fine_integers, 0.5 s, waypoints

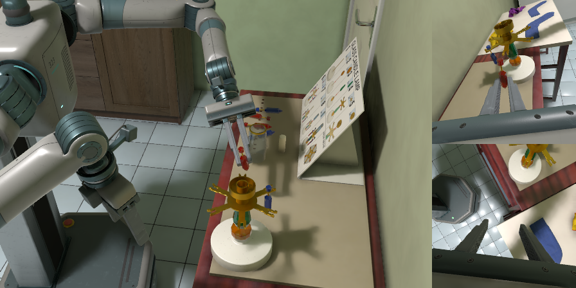R 387 -508 245, 14 15 -98, 71 -71 -1, 75. L 624 -204 156, 24 -82 -51, -97 -15 -21, 17. Camera 592 -1168 988, -3 78 -63, 100 2 -2
38724,-50848,24478,-28118,-11657,-2873,7530,62405,-20437,15649,17104,-16481,11678,1713

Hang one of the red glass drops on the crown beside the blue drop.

38708,-50821,24500,-28115,-11660,-2875,7530,61832,-28432,13986,17242,-13600,11004,1350
